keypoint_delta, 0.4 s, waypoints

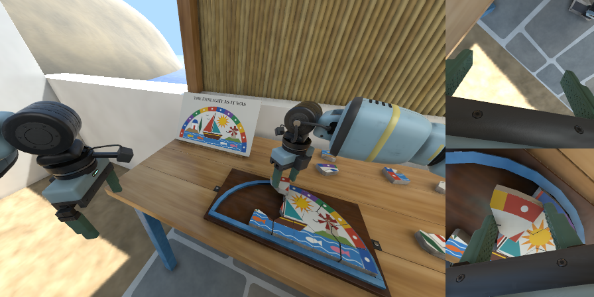R 196 343 339, 0 100 -1, 92 0 40, 59. L -277 310 216, 0 100 0, 16 0 -99, 110. Base. Camera 421, 0 55 84, 100 0 0

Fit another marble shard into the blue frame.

R495506508521500514479500490 L500500500 B500500500
